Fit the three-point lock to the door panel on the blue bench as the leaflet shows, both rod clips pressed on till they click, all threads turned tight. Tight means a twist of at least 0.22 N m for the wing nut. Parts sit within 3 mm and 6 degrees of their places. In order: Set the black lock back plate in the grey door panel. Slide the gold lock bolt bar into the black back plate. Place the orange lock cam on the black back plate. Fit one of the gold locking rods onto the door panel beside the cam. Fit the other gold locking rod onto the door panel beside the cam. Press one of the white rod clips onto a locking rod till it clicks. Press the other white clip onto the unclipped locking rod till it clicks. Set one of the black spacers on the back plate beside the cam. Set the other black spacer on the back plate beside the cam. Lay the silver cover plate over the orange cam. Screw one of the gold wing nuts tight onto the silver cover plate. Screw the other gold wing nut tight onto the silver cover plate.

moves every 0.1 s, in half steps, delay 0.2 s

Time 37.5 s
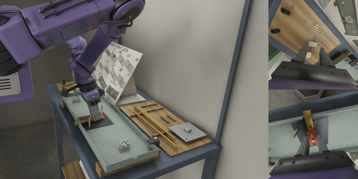C521 R466607446519598511451500587031e493496391 L425604542500600500588500453045e346521540

hold
R499494498
R499480498
R502462499500502500500
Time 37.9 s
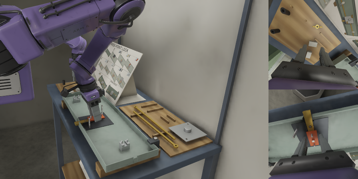C521 R466608446519598511451500587043e493497391 L425604542500600500588500453045e346521540

R508444504500506500500
R517438511501516504500
R538452529503538508500
R562472546506560513494
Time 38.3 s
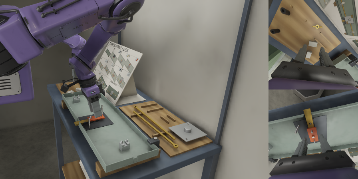C521 R467602446519598510452500588043e492494389 L425604542500600500588500453045e346521540

R587488563508582516500
R606496574509598520492
R614500581507606521500
R619500582505612520491
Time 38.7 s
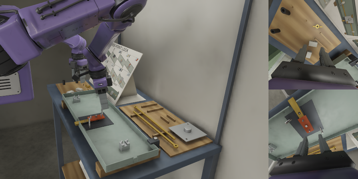C521 R476597454515599508483495598029e494494386 L425604542500600500588500453045e346521540

R619502584504612518500
R618504585501612516500
R614516580501608515500
R603526573500600513500
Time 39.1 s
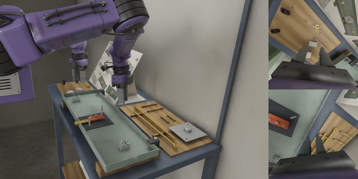C521 R495597467507600503543494590020e496503389 L425604542500600500588500453045e346521540

R581532557499580509500
R556530540499556504500
R531522523499532503500
hold
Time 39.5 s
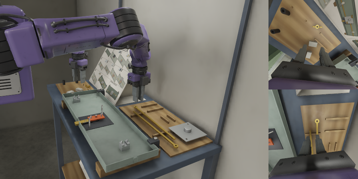C521 R510601478501600500582500557020e493514400 L425604542500600500588500453045e346521540

hold
hold
hold
hold
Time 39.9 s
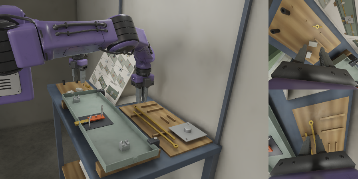C521 R513603480500600499587501549020e491519404 L425604542500600500588500453045e346521540

hold
R503510497
R504524492
R507546489
R506562487502498499500
R505562490
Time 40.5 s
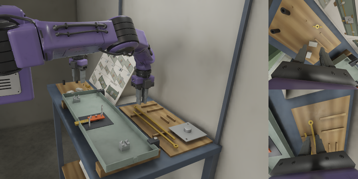C521 R513605479500600499587500549020e491519404 L425604542500600500588500453045e346521540

R502550495
R501532497
hold
hold
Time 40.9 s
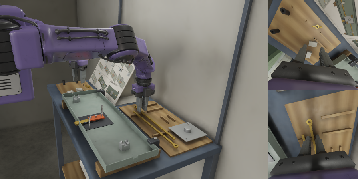C521 R514614478500600500587500549020e492525404 L425604542500600500588500453045e346521540

R500502500500500500481
hold
hold
hold
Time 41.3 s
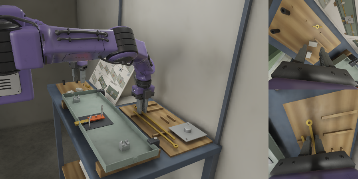C521 R514615478500600500587500549007e491526405 L425604542500600500588500453045e346521540

R500496500
R500482500
R499460498
R496428493
R483404482
R466404461
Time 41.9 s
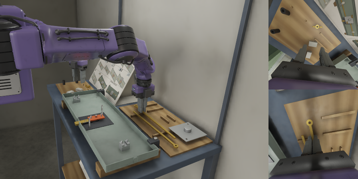C521 R514613478500600500587500549007e492525404 L425604542499600500588500453045e346521540

R441424433e524412428
R418454408
R400476386
R390490375
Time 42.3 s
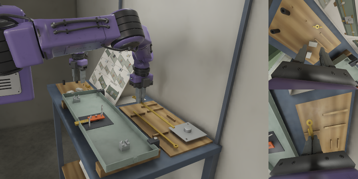C521 R510600474500600501587499549007e495513396 L425604542500600500588500453045e346521540

R384498371
R385508374
R395516384
R416524408
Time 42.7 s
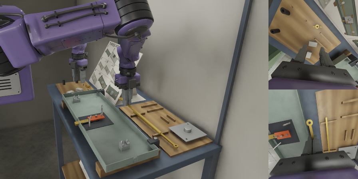C521 R494597456501600501587499549007e499503381 L425604542500600500588500453045e346521540

R439526434
R463520460
hold
hold
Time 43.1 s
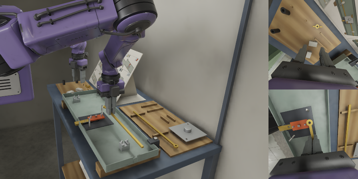C521 R480600440500600501587499549007e499500371 L425604542500600500588500453045e346521540

hold
hold
hold
hold
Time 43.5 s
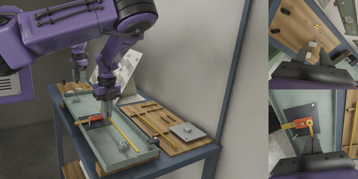C521 R478601437500600500587500549007e500501370 L425604542500600500588500453045e346521540

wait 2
R499500498497500499500
R499504496
R499506496497502499500
hold
R499504498
R499508498
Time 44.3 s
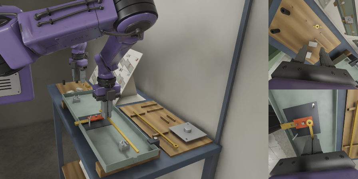C521 R478602437500600500587500549007e500501370 L425604542500600500588500453045e346521540

R499512498
R499514498
R499514498
R500514500
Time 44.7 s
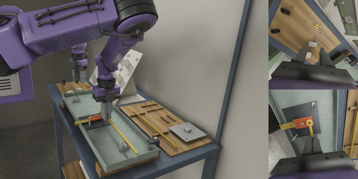C521 R478603437500600499587500549007e500501371 L425604542500600500588500453045e346521540

R500514500
R500514500
R499512498
R499508498
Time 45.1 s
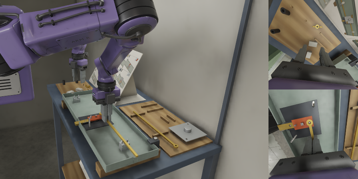C521 R478605437500600499587500549007e500503372 L425604542500600500588500453045e346521540

hold
R500502500
hold
hold
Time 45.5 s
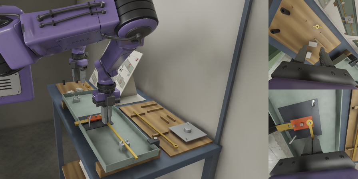C521 R478607437500600499587500549007e500503372 L425604542500600500588500453045e346521540

R500500500500500500511
hold
hold
hold
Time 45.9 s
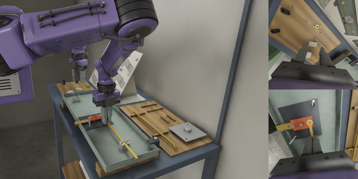C521 R478607437500600500587500549018e500504372 L425604542500600500588500453045e346521540

R500492500
R500478500
R502466499500502500500
R504464499500508500500
R513472495500522500500
